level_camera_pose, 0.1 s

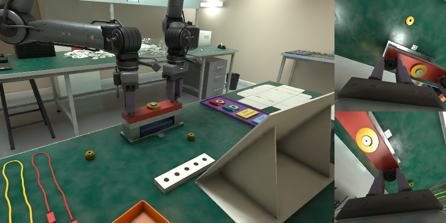R -115 272 628, 0 100 0, 28 0 -96, 33. L 36 273 746, 0 100 0, -65 0 -76, 33. Base. Camera 1179, 1 42 91, 100 -3 0
R471568407500600500528500404033 L509568437500600500435500424033 B500500500

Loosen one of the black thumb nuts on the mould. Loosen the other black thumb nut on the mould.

R471568407500600500569500427000 L509568436500600500476500403000
